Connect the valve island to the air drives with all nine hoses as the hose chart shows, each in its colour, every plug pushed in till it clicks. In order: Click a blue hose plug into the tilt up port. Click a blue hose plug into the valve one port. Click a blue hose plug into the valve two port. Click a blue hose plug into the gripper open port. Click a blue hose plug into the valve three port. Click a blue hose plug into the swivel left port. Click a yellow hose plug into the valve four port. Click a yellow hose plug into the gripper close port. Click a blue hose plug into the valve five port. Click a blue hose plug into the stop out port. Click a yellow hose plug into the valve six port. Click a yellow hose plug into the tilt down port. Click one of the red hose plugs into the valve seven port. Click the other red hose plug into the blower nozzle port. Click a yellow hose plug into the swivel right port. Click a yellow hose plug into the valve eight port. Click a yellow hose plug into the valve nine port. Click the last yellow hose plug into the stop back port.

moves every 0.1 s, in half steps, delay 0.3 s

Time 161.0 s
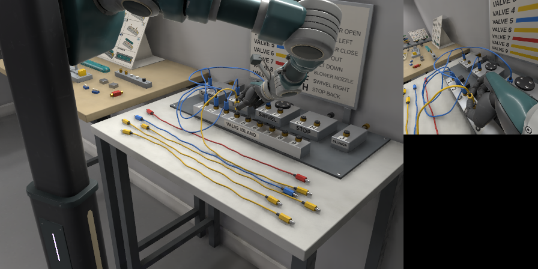C528 R524632546429570512517501599003t517534607i519557608m506545562r490543556l478542551e553551452

R496508498t502510495
R498510498t502512494i502489494
R498512498t502514493i503487492
R498498500t501516491i503486491
R496496498t501518490i504484490
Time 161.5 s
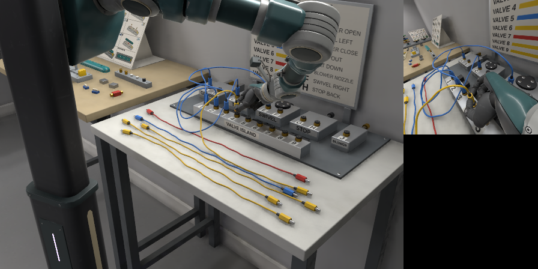C528 R524634547429570512517501599003t518534607i519558608m506545562r490543556l478542551e552552453

hold
hold
hold
hold
R494498496510500498500t501518489i504483489
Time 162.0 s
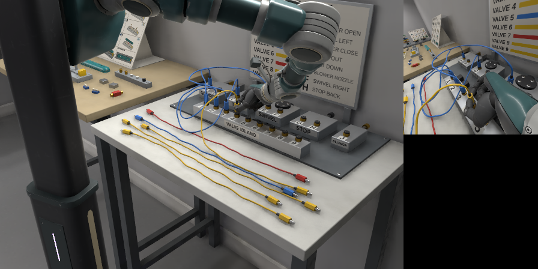C528 R524635547429570512517501599003t519534607i518557608m506545562r490543556l478542551e552552453

R494500494518500498500t501519488i504482488
R496504494514500498500
R496510496
R496516496
R496520494
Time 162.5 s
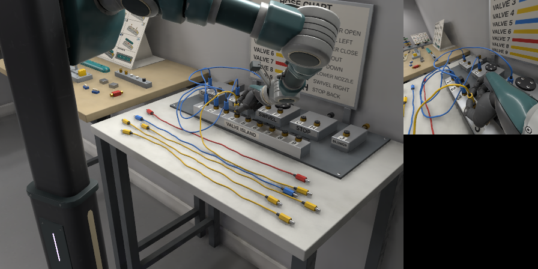C528 R524635547430569517517493598003t518534607i518558608m506545562r490543556l478542551e551554451

R496522492
R498522490
R496520492
R496518494t501518491
hold
